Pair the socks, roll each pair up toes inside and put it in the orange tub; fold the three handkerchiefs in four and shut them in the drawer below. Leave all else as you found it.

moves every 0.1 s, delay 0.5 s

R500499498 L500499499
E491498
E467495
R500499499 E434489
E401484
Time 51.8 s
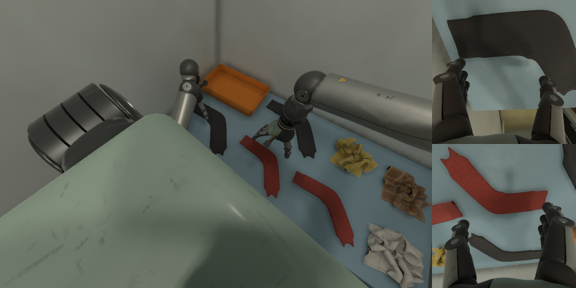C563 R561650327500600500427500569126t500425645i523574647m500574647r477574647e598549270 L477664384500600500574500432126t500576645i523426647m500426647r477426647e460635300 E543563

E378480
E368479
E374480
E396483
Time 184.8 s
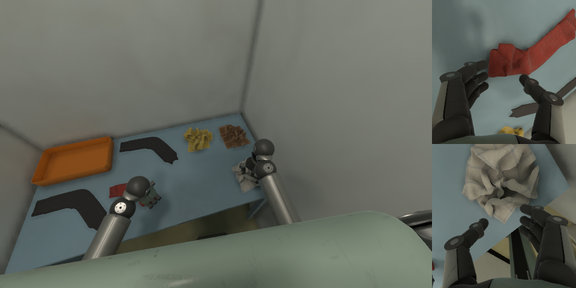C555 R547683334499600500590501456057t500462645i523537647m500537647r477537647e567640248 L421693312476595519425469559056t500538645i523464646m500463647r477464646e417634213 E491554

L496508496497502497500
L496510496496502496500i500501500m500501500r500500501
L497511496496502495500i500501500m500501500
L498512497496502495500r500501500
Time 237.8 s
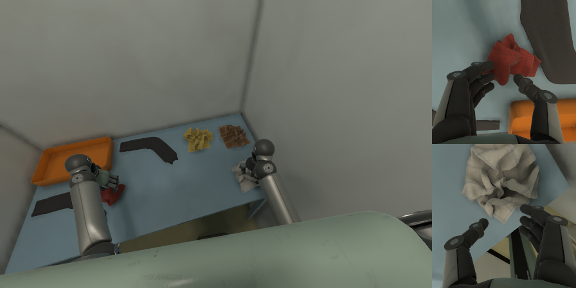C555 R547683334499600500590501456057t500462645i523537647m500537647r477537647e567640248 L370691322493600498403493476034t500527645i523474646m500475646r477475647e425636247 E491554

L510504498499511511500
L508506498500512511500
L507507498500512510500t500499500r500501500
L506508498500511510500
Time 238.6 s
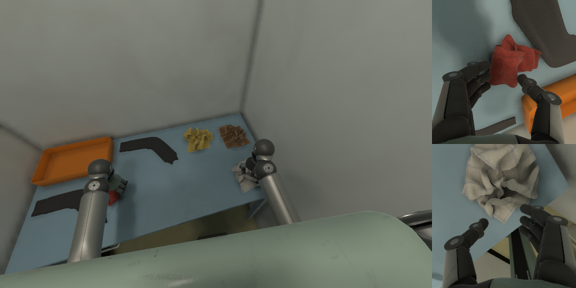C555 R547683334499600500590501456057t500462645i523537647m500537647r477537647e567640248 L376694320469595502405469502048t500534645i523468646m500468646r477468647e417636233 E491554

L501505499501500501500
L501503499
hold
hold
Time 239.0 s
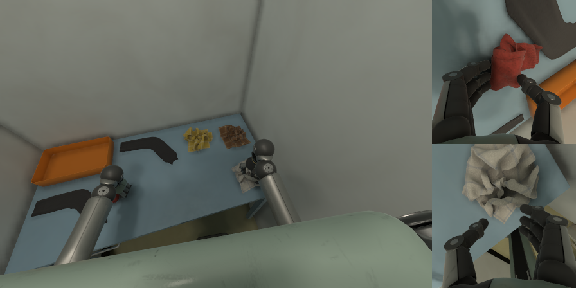C555 R547683334499600500590501456057t500462645i523537647m500537647r477537647e567640248 L377698320458591505410458512047t500533645i523468646m500468646r477468647e407632228 E491554

hold
hold
hold
hold
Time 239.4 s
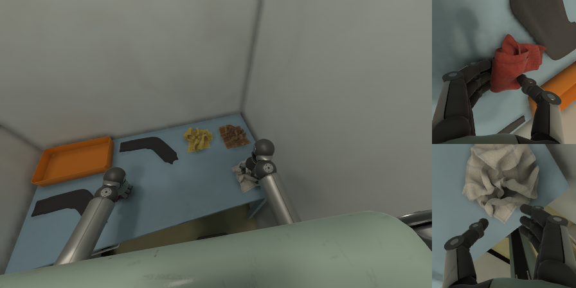C555 R547683334499600500590501456057t500462645i523537647m500537647r477537647e567640248 L377701320457590506411456512047t500533645i523468646m500468646r477468647e406632228 E491554

hold
L500500499
Lt500498500i500501500m500501500r500502500
L500501500500500499500t500499500i500500501r500501500
L500503500500500498500t500495499i500502500m500502500r500503499
L500503500t500491498i500505499m500505499r500505499
L500502499t500488497i500506499m500506499r500506499
L499501499500500502500t500490498r500506500
L500500499500500503500t500492499i500505500m500505500r500505500
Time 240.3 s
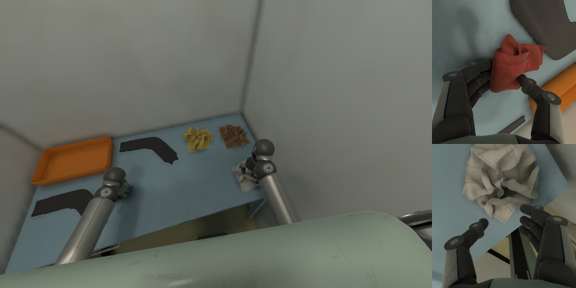C555 R547683334499600500590501456057t500462645i523537647m500537647r477537647e567640248 L377701320457590506411456512047t500533645i523468646m500468646r477469647e406632228 E491554

L500500499501500504500t500494499i500505500m500505500r500505500
L500500499501500504500t500494499i500505500m500505500r500505499
L501500499501500505500t500495499i500505499m500505499r500505499
L501501500501500507500t500495499r500504499
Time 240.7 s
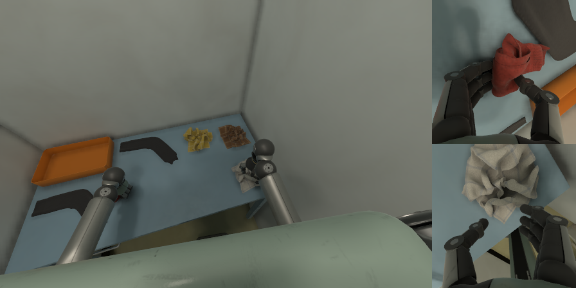C555 R546684334499600500590501456057t500462645i523537647m500537647r477537647e566640248 L377702321458591506410458512036t500526644i523472646m500472646r477473646e408632228 E491554

L502501500501500508500i500504500m500504500r500503500
L502501500501500509500t500496499r500503500
L502502499502500512500i500503500m500503500r500503500
L501502499502500513500t500496500i500502500m500502500r500503500
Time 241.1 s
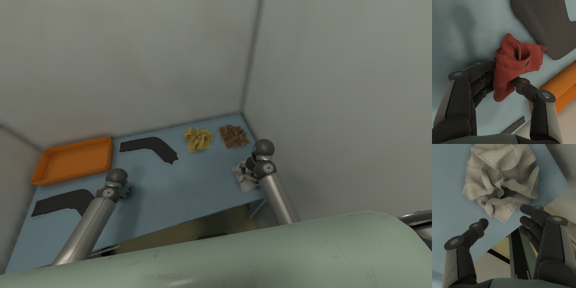C555 R547683334499600500590501456057t500462645i523537647m500537647r477537647e567640248 L377703321454588507412453512023t500519642i523478646m500478645r477479646e404630228 E491554

L500501499501500509500i500502500m500502500
Lt500496500r500502500
L499502498t500496499i500502500m500502500r500502500
Lt500496499r500502500
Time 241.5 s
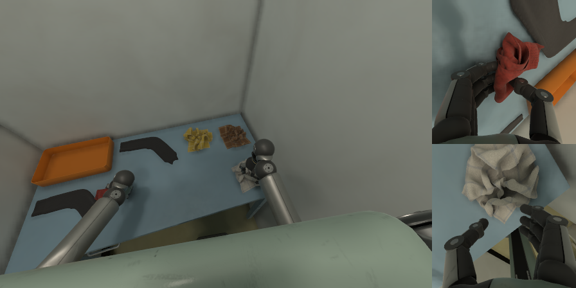C555 R547683334499600500590501456057t500462645i523537647m500537647r477537647e567640248 L377703321443582508419443512015t500515642i523482645m500482645r477483645e396626232 E491554

Lt500496499i500502500m500502500r500502500
Lr500502500
Lt500495499i500502500m500502500
Lr500502500
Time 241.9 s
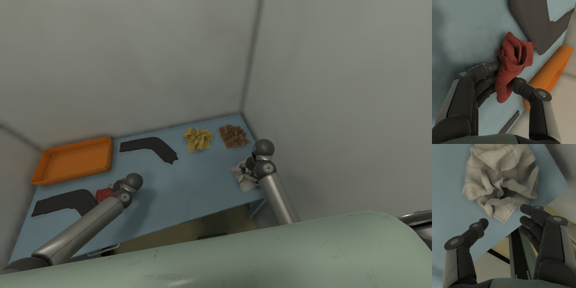C555 R546684334499600500590501456057t500462645i523537647m500537647r477537647e566640248 L377703321433574509427433510010t500513642i523485645m500485645r477486645e390621239 E491554

Li500502500m500503500
Lt500495498i500502500r500502500
Lt500494498
L502500500500500499500i500502499m500504499r500502499
L506500500499500498500r500502499
L512499500499500496500t500494498i500502499
L517497500499499495500i500502500
L519496501499499493500r500502500
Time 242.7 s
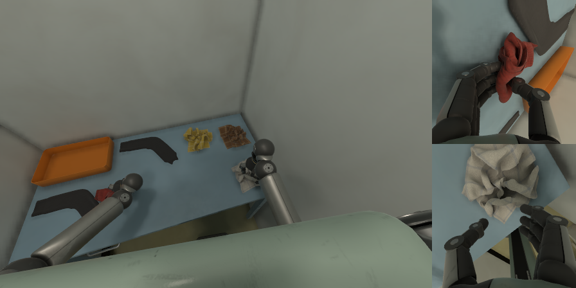C555 R546684334499600500590501456057t500462645i523537647m500537647r477537647e566640248 L377703321433574509427433510007t500511643i523488645m500487646r477489645e390621238 E491554

L519496502499499490500
L520496502499499487500t500494498m500505499
L521495501499498485500i500502499
L519495500498498484500m500506498r500502499
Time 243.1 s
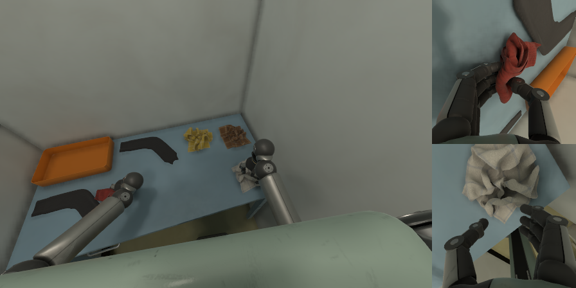C555 R547683334499600500590501456057t500462645i523537647m500537647r477537647e567640248 L381703321437577508424436511007t500511643i523489645m500486646r477490645e392622237 E491554

L516495500498498484500t500494497i500503499r500503499
L511495500498498484500m500507498
L505495500499498484500
L501495499499498484500t500494498
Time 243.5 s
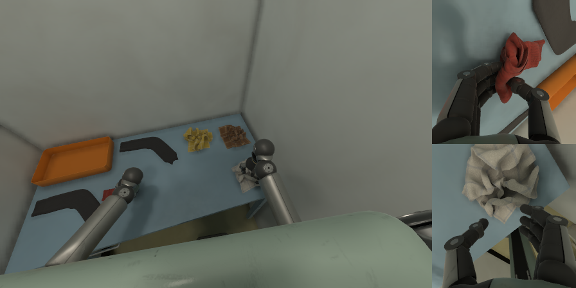C555 R547683334499600500590501456057t500462645i523537647m500537647r477537647e567640248 L389702322451587506414450510007t500510643i523489645m500485646r477490645e400628233 E491554

L499495499499498484500
L499495499499498485500
L500495499499498484500
L499495499498498484500
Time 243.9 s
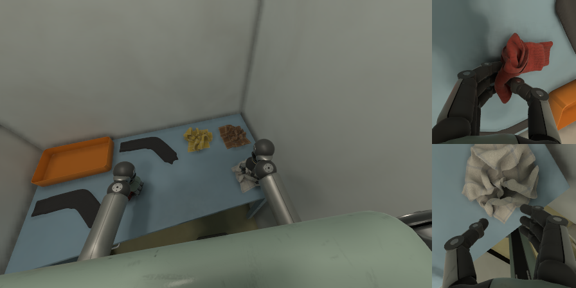C555 R547683334499600500590501456057t500462645i523537647m500537647r477537647e567640248 L395700322471596502405471509007t500510643i523490645m500485647r477491645e418636231 E491554

L499496500498498484500
L498496499499498484500
L498497499500498484500
L496497499500497484500t500494498
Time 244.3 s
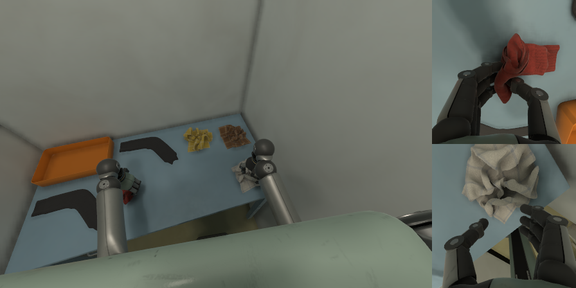C555 R546683334499600500590501456057t500462645i523537647m500537647r477537647e567640248 L396698322498600501400498506007t500509643i523490645m500485647r477491645e436639239 E491554

L494497499500497484500
L492497498500497484500
L491498498499498484500r500503499
L491499499500498484500m500508497
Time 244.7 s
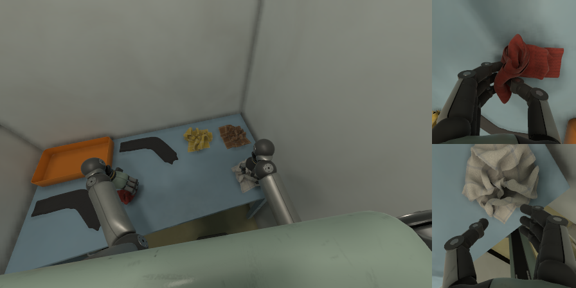C555 R547683334499600500590501456057t500462645i523537647m500537647r477537647e567640247 L396697322524597499403524503007t500509643i523490645m500485647r477491645e442637253 E491554

L491499499500497484500
L491500498500496484500
L490500498501496484500
L490500498502497486500
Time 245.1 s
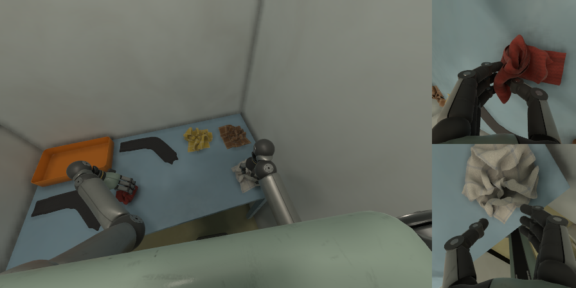C555 R547683334499600500590501456057t500462645i523537647m500537647r477537647e567640247 L394696322547588501412547499006t500509643i523490645m500485647r477491645e438632265 E491554

L491500498501497488500
L493500498501498491500i500503499
L495500499501498494500
L498499499500499496500
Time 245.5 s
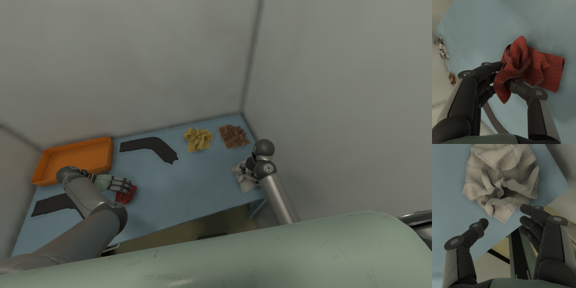C555 R547683334499600500590501456057t500462645i523537647m500537647r477537647e567640247 L390696322568573504427568495006t500509643i523490645m500485647r477491645e425626272 E491554

hold
hold
hold
hold
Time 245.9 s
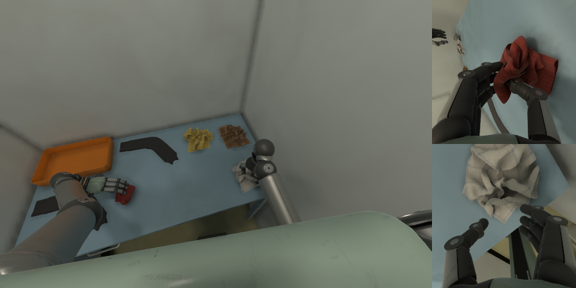C555 R547683334499600500590501456057t500462645i523537647m500537647r477537647e567640247 L386696321579561508440579494006t500509643i523490645m500485647r477491645e410619274 E491554

hold
hold
hold
hold
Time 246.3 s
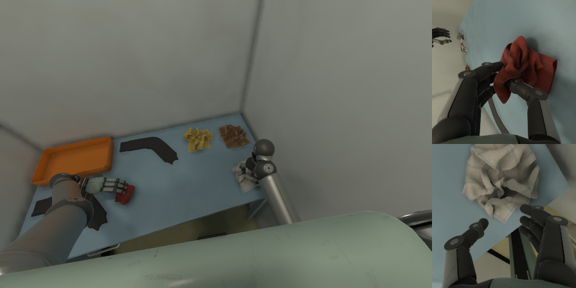C555 R547683334499600500590501456057t500462645i523537647m500537647r477537647e567640247 L386696321581559508442581494006t500509643i523491645m500485647r477491645e405617273 E491554

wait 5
Le494498497
L501498500500499501500
L501496500500498504500
L504494499499497507500
L506491499498495511500
L506490500497494513500
L505489501497493514500
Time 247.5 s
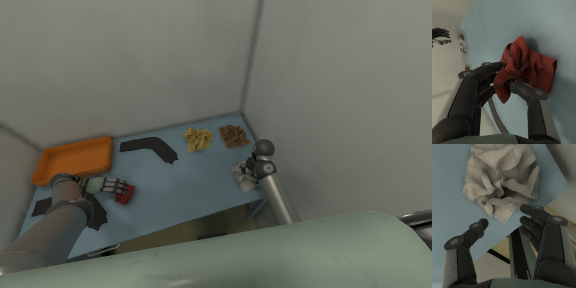C555 R547683334499600500590501456057t500462645i523537647m500537647r477537647e567640247 L386696321581559507442581494006t500509643i523491645m500485647r477491645e404617273 E491554

L504489501497493515500
L504490502497493516500e534508496
L505491502497492514500
L505491502496489510500t500494497
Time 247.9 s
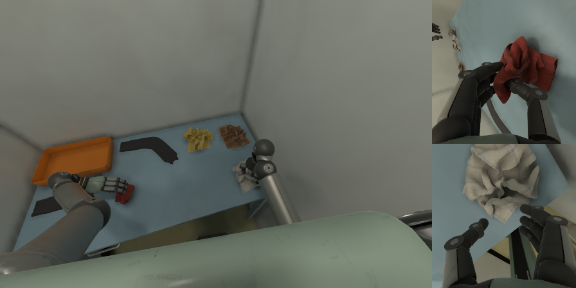C555 R547683334499600500590500456057t500462645i523537647m500537647r477537647e567640247 L387694322573567511434574489006t500509643i523491645m500485647r477491645e418622274 E491554

L505492502496487508500
L504493502495485507500
L504493503495484506500i500502500
L504494503496485506500m500508498
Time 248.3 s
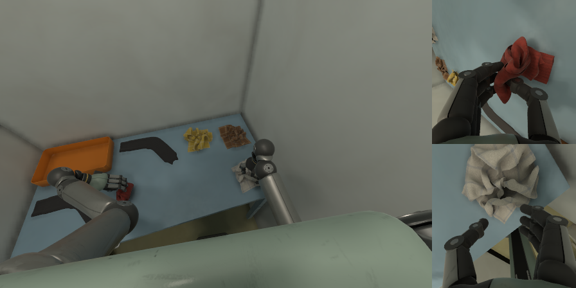C555 R547683334499600500590501456057t500462645i523537647m500537647r477537647e567640247 L388690323554583514420556478006t500509643i523491645m500485647r477491645e434627273 E491554

L504494503496485506500
L504494503495484506500
L504494503495484506500t500493497
L504495504496485506500
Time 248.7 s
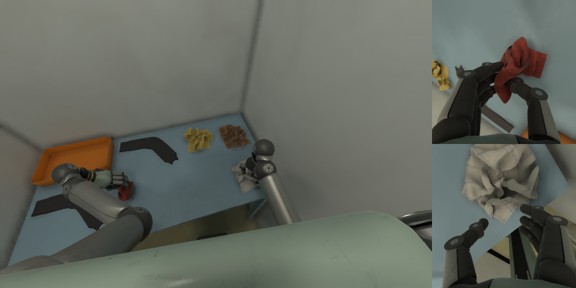C555 R547684334499600500590501456057t500462645i523537647m500537647r477537647e567640247 L389687324539590517419543459006t500509643i523491645m500485647r477492645e444630269 E491554

L504495504496485506500
L504494504496484506500
L504494504497484505500
L504495504499484503500m500508497
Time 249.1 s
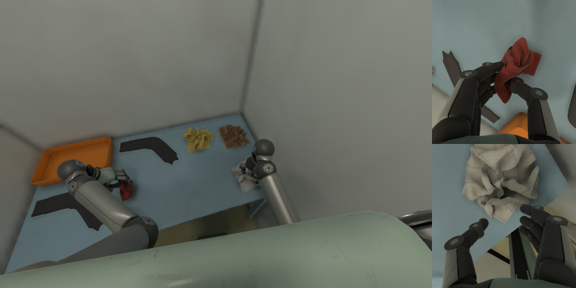C555 R547684334499600500590501456057t500462645i523537647m500537647r477537647e567640247 L390685326528594519427533441006t500509643i523492645m500486647r477492645e448633263 E491554

L504495504501483501500r500503499
L504495505503483500500
L504496504503483499500
L504495505503483499500
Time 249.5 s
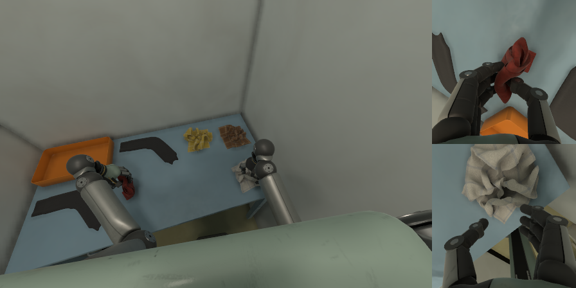C555 R547684334499600500590501456057t500462645i523537647m500537647r477537647e566640248 L392683328515598517440522423006t500509643i523492645m500486647r477492645e447636254 E491554

L504495505503483500500
L504496505503483500500
L504496505503483500500
L504495506503483500500
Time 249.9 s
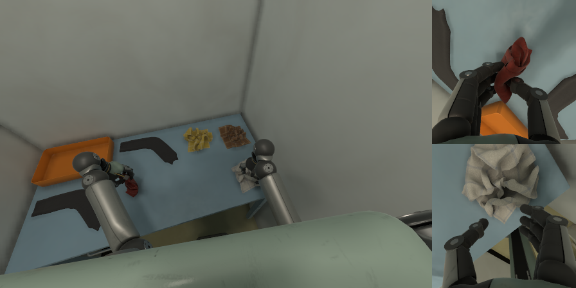C555 R547684334499600500590501456057t500462645i523537647m500537647r477537647e567640248 L394681331506598519464520409005t500509643i523492645m500486647r477493645e447638250 E491554

L504495506503483500500
L505494507504483500500
L504493508505484500500
L505492508507486500500
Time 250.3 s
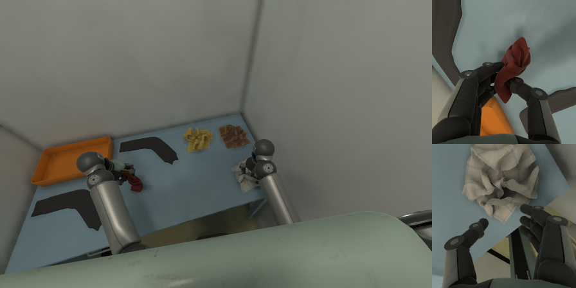C555 R546684334499600500590501456057t500462645i523537647m500537647r477537647e566640248 L395679333501597524489524404005t500509643i523492645m500486647r477493645e447638246 E491554

L505491508510490502500
L505489510513494504500
L505488511515497505500
L505485512517498506500
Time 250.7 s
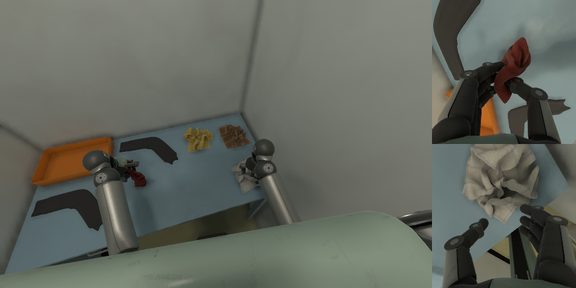C555 R547684334499600500590501456057t500462645i523537647m500537647r477537647e566640248 L397677337494596528514529405005t500509643i523492645m500486647r477493645e444639243 E491554

L505484512516498506500i500502499e524499491
L504485512514497505500e512500489
L503487510512498504500e503500489
L503490508510499503500e500500491
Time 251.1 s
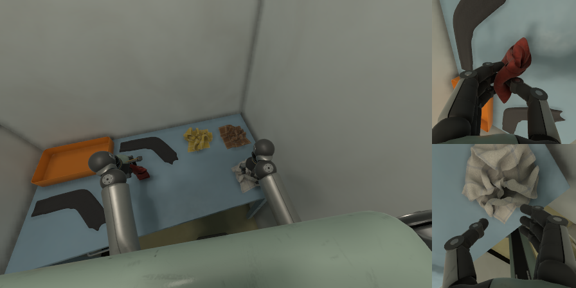C555 R547684334499600500590501456057t500462645i523537647m500537647r477537647e567640248 L399674341486591540528543414005t500509643i523492645m500486647r477493645e447640239 E491554

L502494505506499502500
L501496502503500501500
hold
hold
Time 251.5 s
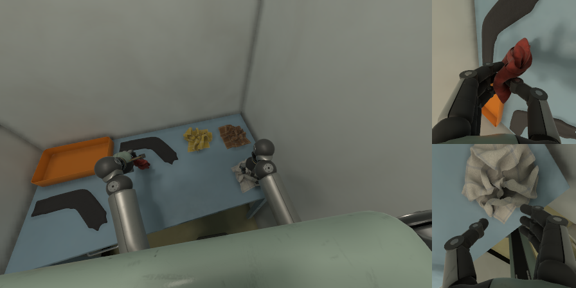C555 R546683334499600500590501456057t500462645i523537647m500537647r477537647e566640248 L400667347478577559527563427005t500508643i523492645m500486647r477493645e456639235 E491554

hold
hold
hold
L499501499
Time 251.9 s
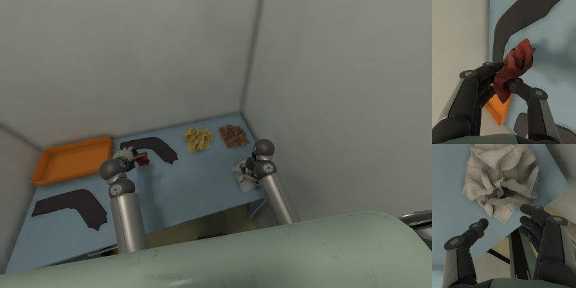C555 R546683334499600500590501456057t500462645i523537647m500537647r477537647e566640248 L401664350475570566525571434005t500508643i523492645m500486647r477493645e456639232 E491554

hold
hold
hold
hold
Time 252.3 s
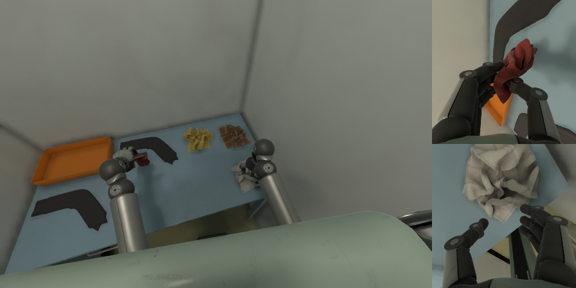C555 R546683334499600500590501456057t500462645i523537647m500537647r477537647e566640248 L401664350475570566525571434005t500508643i523492645m500486647r477493645e457639232 E491554

hold
hold
hold
hold
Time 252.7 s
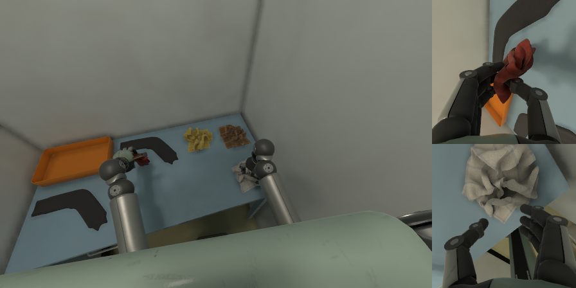C555 R546683334499600500590501456057t500462645i523537647m500537647r477537647e566640248 L401664350475570566525571434005t500508643i523492645m500486647r477493645e457639232 E491554

hold
hold
hold
hold
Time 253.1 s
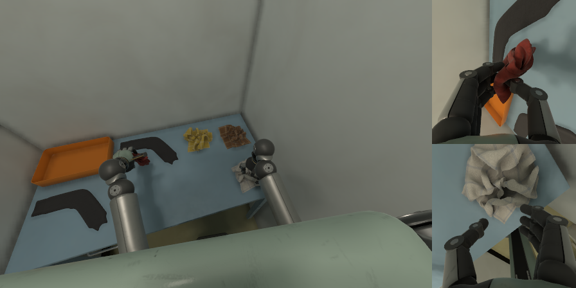C555 R546683334499600500590501456057t500462645i523537647m500537647r477537647e566640248 L401664350475570566525571434005t500508643i523492645m500486647r477493645e457639232 E491554

hold
hold
Le492501497
Le485502494
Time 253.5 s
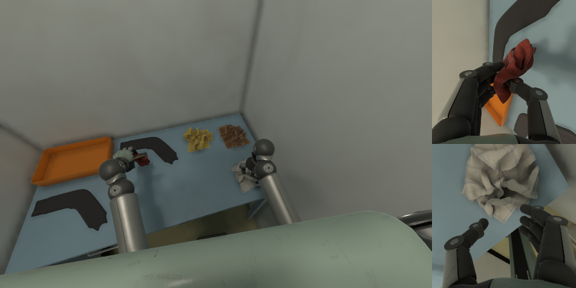C555 R546683334499600500590501456057t500462645i523537647m500537647r477537647e566640248 L401664350475570566525571434005t500508643i523492645m500486647r477493645e457639232 E491554

hold
hold
hold
hold
B500502500
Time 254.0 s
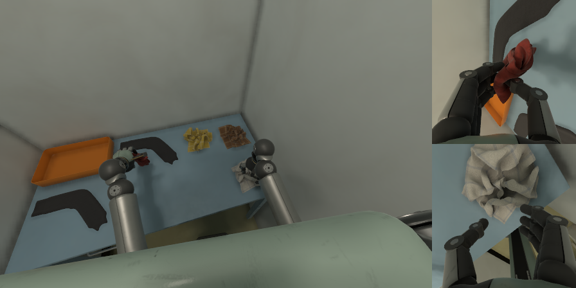C555 R546684334499600500590501456057t500462645i523537647m500537647r477537647e566640248 L401664350475570566525571434005t500508643i523492645m500486647r477493645e455639232 E491554

B501509500
B501518500
B502528500
B503536500
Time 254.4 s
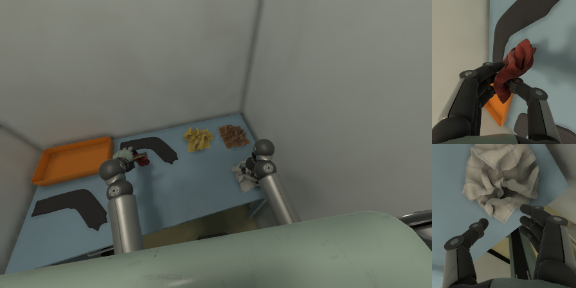C555 R546684334499600500590501456057t500462645i523537647m500537647r477537647e566640248 L401664350475570566525571434005t500508643i523492645m500486647r477493645e453640231 E491554

B504544500
B504551500
B504557500
B504561501
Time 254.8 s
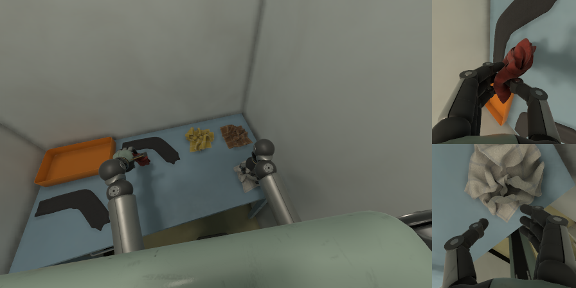C555 R545684334499600500590501456057t500462645i523537647m500537647r477537647e566640248 L400664350474570566525571434005t500508643i523492645m500486647r477493645e453640231 E491554

B505565501
B505566500
B505567500
B505568500
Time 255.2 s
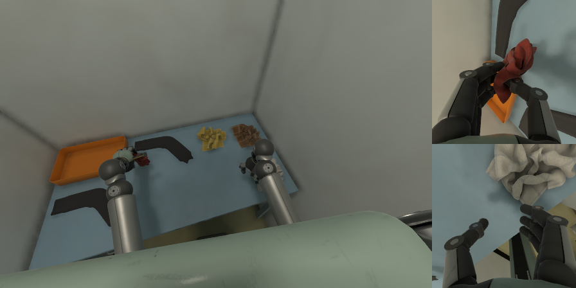C555 R546684334499600500590501456057t500462645i523537647m500537647r477537647e569640248 L400664350475570566525571434005t500508643i523492645m500486647r477493645e456640231 E491554

B505565500
B505562501
B504557501
B504551500
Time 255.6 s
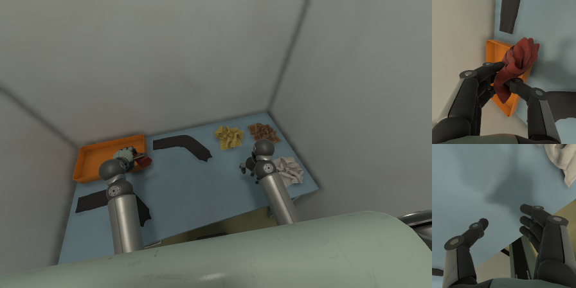C555 R546684334499600500590501456057t500462645i523537647m500537647r477537647e570640248 L401664350475570566525571434005t500508643i523492645m500486647r477493645e457640231 E491554

B503544500
B503536500
B502529500
L502498499 B502520500
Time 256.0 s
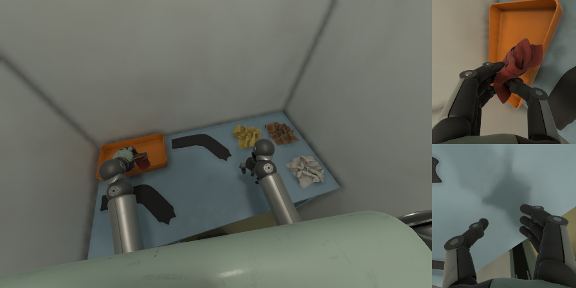C555 R547683334500600500590500456057t500462645i523537647m500537647r477537647e570640248 L401664350475570566525571434005t500508643i523492645m500486647r477493645e457640231 E491554

B501511500
hold
hold
hold
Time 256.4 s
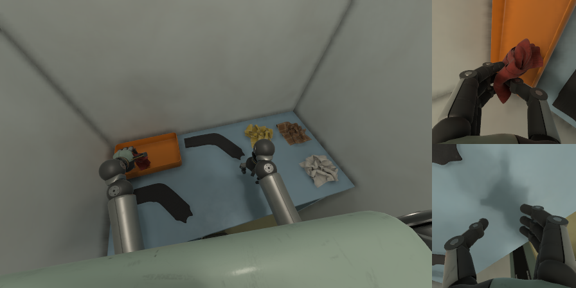C555 R547683334500600500590500456057t500462645i523537647m500537647r477537647e569640248 L402664350475570566525571434005t500508643i523492645m500486647r477493645e456640231 E491554

hold
hold
hold
hold
